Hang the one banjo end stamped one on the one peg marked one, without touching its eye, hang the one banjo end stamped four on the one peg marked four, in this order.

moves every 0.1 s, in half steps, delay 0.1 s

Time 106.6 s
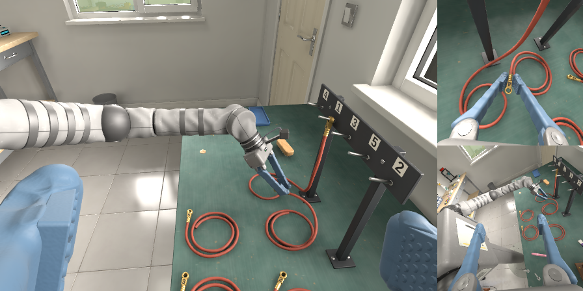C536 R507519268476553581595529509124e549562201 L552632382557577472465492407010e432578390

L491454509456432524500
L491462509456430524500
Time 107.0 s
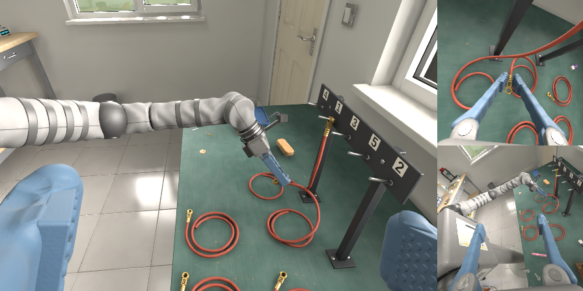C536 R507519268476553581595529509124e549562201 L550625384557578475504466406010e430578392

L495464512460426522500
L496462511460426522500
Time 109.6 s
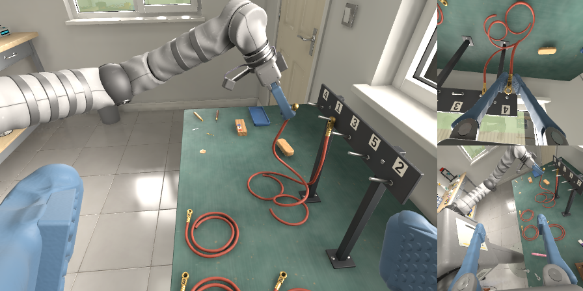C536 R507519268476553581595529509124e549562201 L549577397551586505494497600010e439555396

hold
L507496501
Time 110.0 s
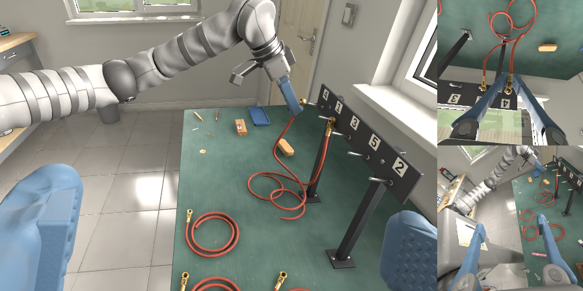C536 R507519268476553581595529509124e549562201 L553575398551586506492497600010e443553394

hold
hold
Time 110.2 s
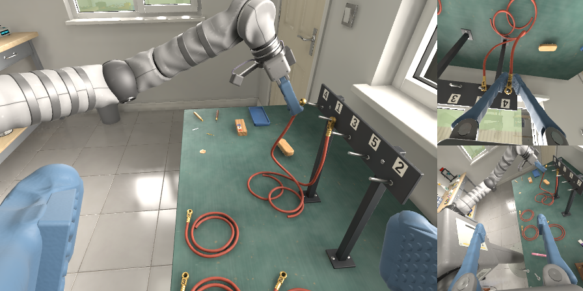C536 R507519268476553581595529509124e549562201 L553575398551586506492497600010e443553394

hold
L504502500497498499500
L511502499496496497500
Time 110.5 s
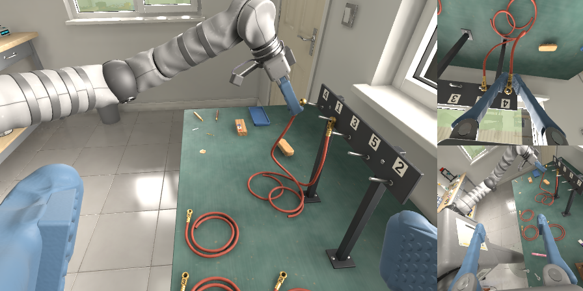C536 R507519268476553581595529509124e549562201 L553575398551586506492498600010e443553394

L517504498
L520506499498496496500
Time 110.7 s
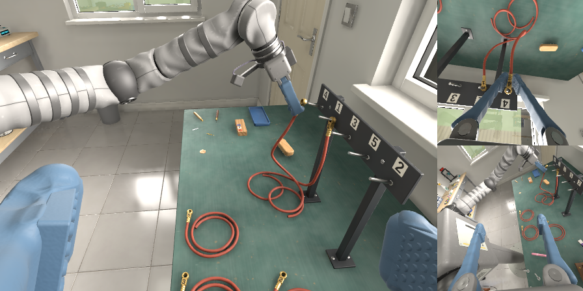C536 R507519268476553581595529509124e549562201 L554575397552585506491499600010e444553393

L521508501499498498500
L523508502
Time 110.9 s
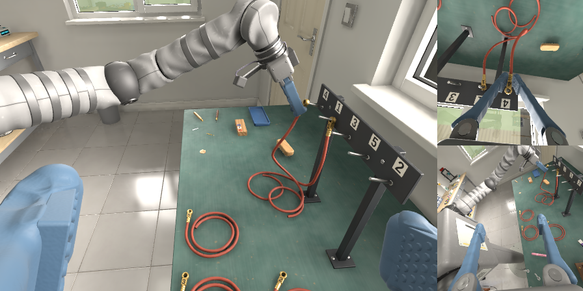C536 R507519268476553581595529509124e549562201 L556576397552585506490499600010e445553392

L529508503
L533510503
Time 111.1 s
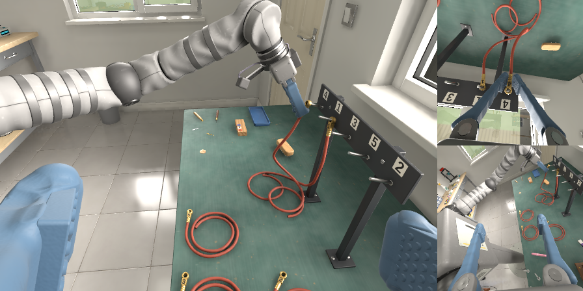C536 R507519268476553581595529509124e549562201 L557576398553585505490500600010e446553391

L536512504
L535512503
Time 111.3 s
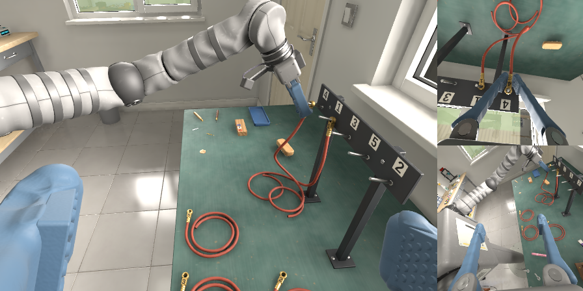C536 R507519268476553581595529509124e549562201 L560577398552585505490500600010e448553390

L523508502
hold
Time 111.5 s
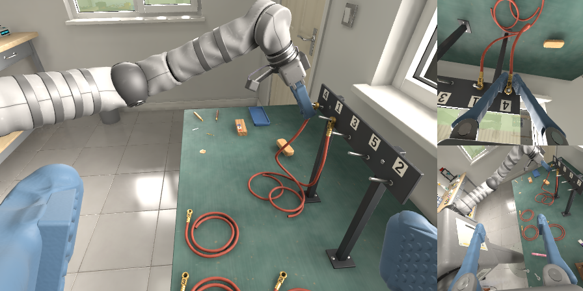C536 R507519268476553581595529509124e549562201 L563578398552585505490500600010e450552388

hold
hold
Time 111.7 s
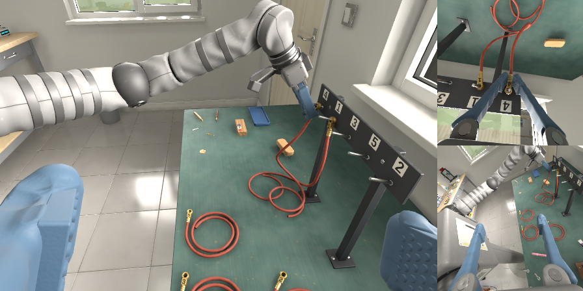C536 R507519268476553581595529509124e549562201 L564578398553585506490499600010e451552387

L500500500500500500520
hold
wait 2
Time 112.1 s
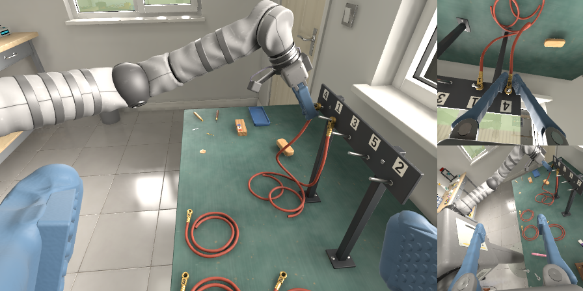C536 R507519268476553581595529509124e549562201 L564578398553585506490499600010e451552387

hold
hold
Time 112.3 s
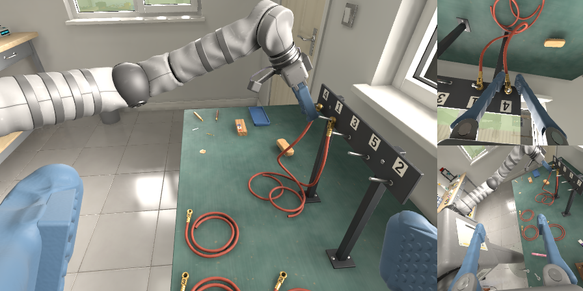C536 R507519268476553581595529509124e549562201 L564578398553585506490499600030e451552387

L498498501
L481494498
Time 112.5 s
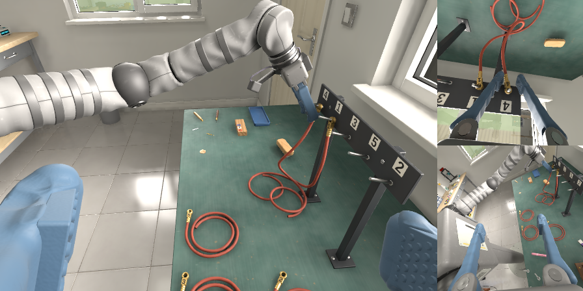C536 R507519268476553581595529509124e549562201 L564578398553585506490499600030e451552387

L457488495
L429484493
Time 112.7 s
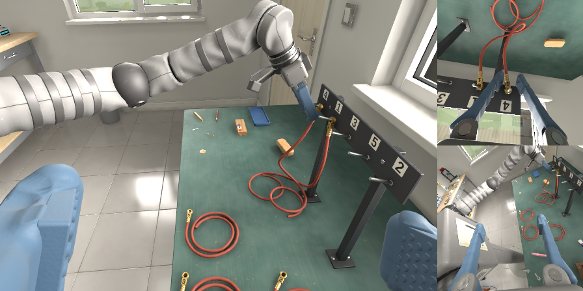C536 R507519268476553581595529509124e549562201 L563578398553585506490499600030e451552388

L409480492
L399478491
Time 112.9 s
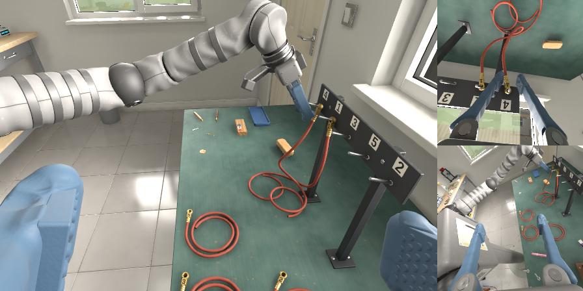C536 R507519268476553581595529509124e549563201 L557576397553585506490499599030e443554393

L398476489
L412478490
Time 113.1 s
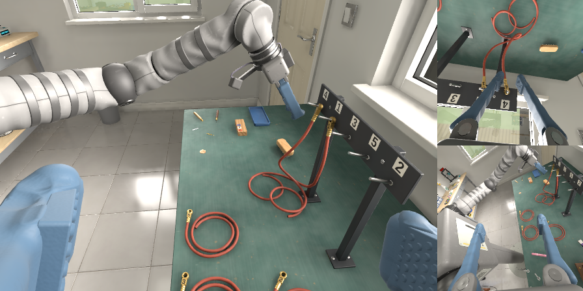C536 R507519268476553581595529509124e549563201 L548574397553584506490499599030e437555397

L431484492
L458490497
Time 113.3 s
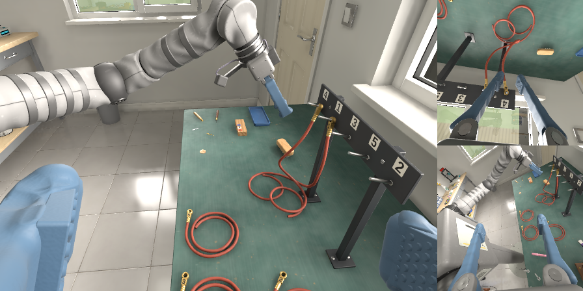C536 R507519268476553581595529509124e549563201 L543573396553584507490499599030e434556398

L479496497
hold
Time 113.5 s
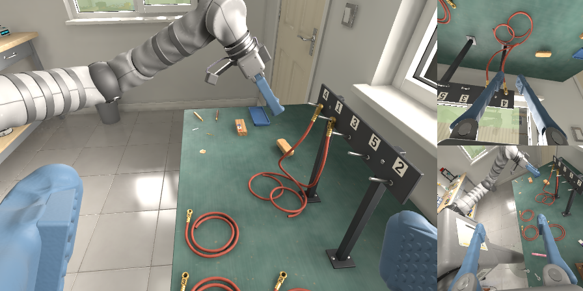C536 R507519268476553581595529509124e549563201 L538572395553584506490499599030e430556400

hold
hold
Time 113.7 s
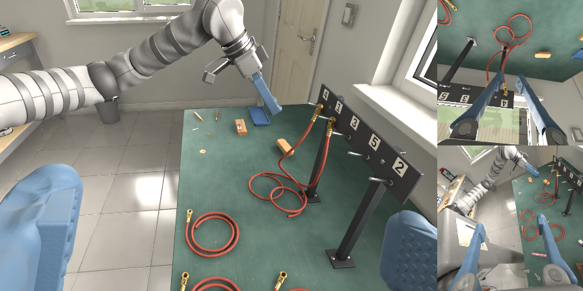C536 R507519268476553581595529509124e549562201 L537572395553585506490499600030e429555401

hold
hold
